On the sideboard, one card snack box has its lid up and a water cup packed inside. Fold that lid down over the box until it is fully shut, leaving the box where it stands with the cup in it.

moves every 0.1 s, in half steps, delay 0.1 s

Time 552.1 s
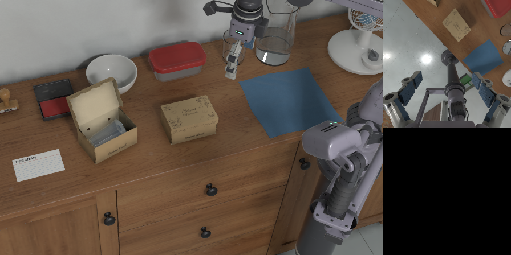C549 R541756526499600500540500591106

hold
R489504502500502500460
R467514508500504503460
R442522517500508506460
R421530523500512508460
R409534525499514511460
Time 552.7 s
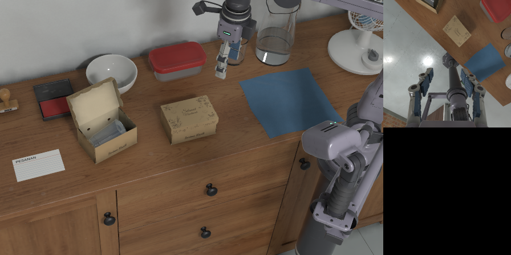C549 R532760529497600500545502590058

R407536525499514511460
R405536526499514511475
R406536527499514511500
R406536527501514510500
R407536525501514510500
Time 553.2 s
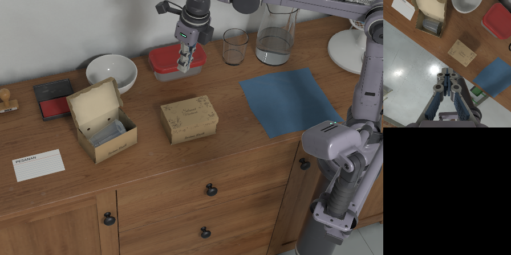C549 R507770536487599500556507583000

R407536525501512513500
R405536526501512513500
R406536527499514511500
R408536526499514511500
R408536526499514511500
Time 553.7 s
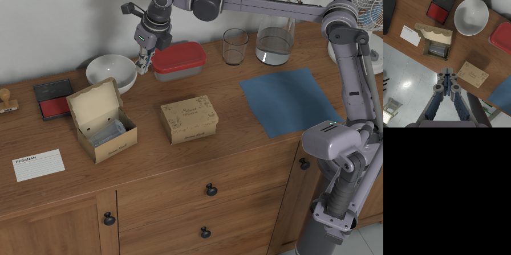C549 R481780543478597502565513575000

R407536525499514511500
R409534525501514510500
R417530524501512510500
R429526520500510508500
R445520517501508507500
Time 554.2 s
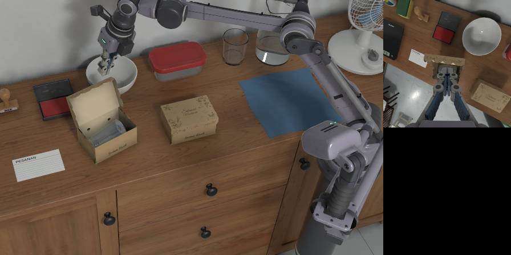C549 R457789550470595505572519567000

R461516511500506506500
R476510506
R487504504
R496502501501500501500
hold
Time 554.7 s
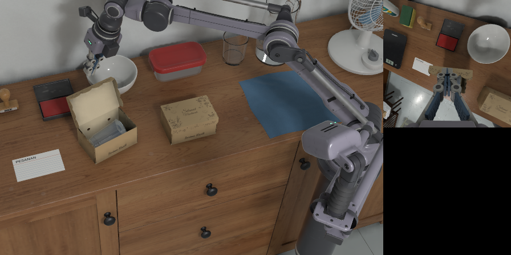C549 R449792552467594506574522564000

R500500500
hold
R494510508
R480534523
R476554527
R485558516
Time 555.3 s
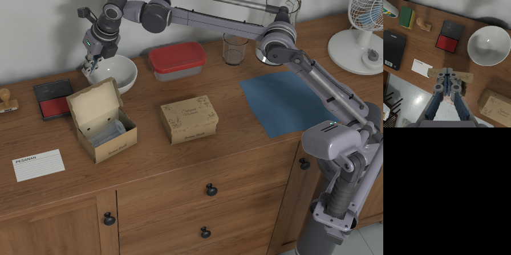C549 R447795554467594507574522564000

R500548497
R517528480
R529508463
R537496451
R543494446
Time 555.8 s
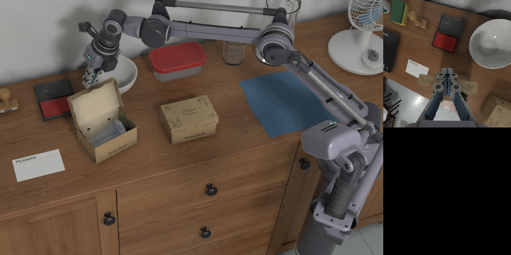C549 R448806552466594507574522564000

R543502446
R540514448
R535522452
R531530459
R526538466
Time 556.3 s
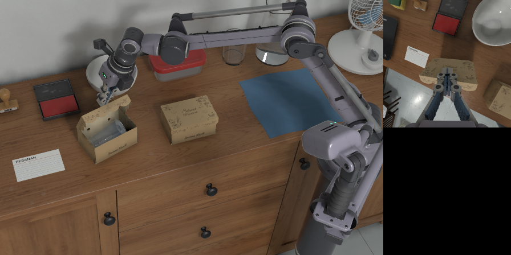C549 R459808538466594507574522564000

R523544472
R518546478
R511544485
R506536492
R503524497
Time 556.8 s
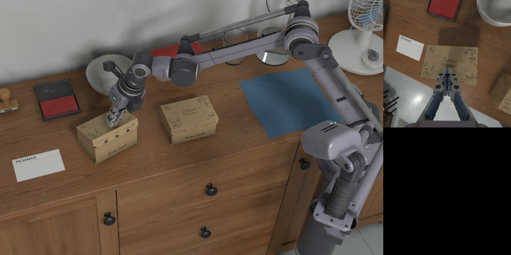C549 R465819531466594507574522564000

hold
R500502500
hold
hold
R500502500
R499504499
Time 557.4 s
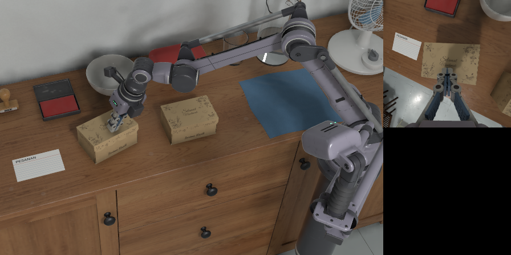C549 R465822530467594507574522564000

R499506499
R499508499
R500506500
R500506500
R500506500
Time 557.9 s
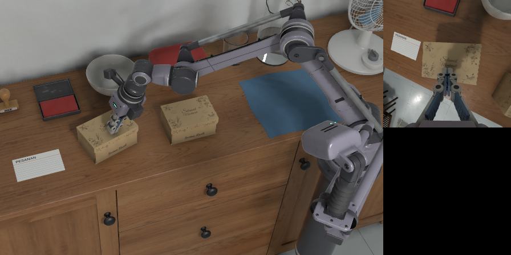C549 R465824530467594507574522564000

R500506500
R500506500
R500500500
hold
hold
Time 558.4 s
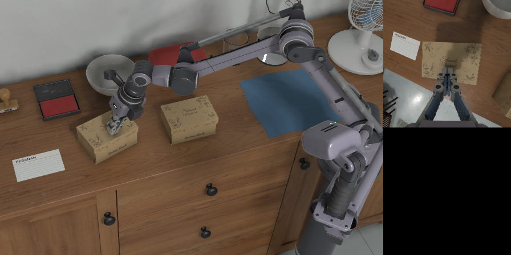C549 R465824530467594507574522564000

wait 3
R500480500501500501540
R501456499501500501540
R508432491500500500540
R514416482500500500540
R521412470500500500540
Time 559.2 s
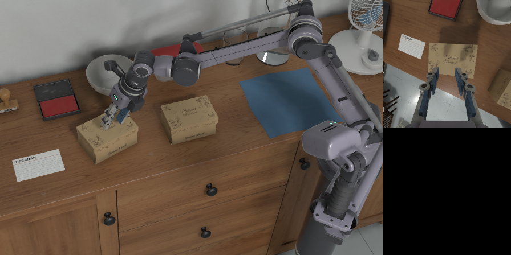C549 R466813529466594507574522564049

R527416465500498500540
R527432465500500500540
R523454472500500500519
R514476482
hold
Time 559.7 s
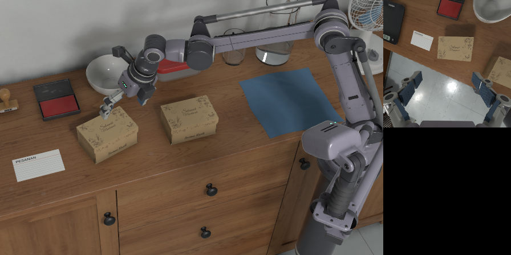C549 R473795521467594507574521564106

hold
hold
hold
hold
hold
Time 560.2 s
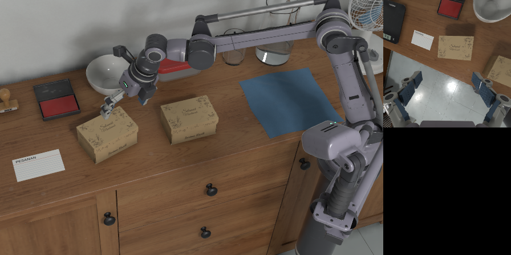C549 R473795520466594507573522564106

hold
hold
hold
hold
hold
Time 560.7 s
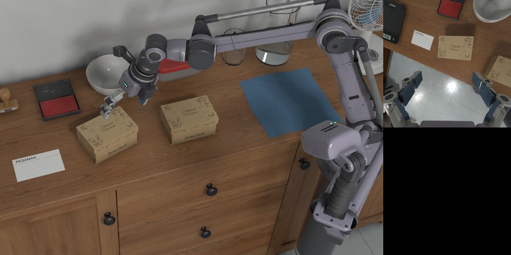C549 R473795520466594507573522564106

done
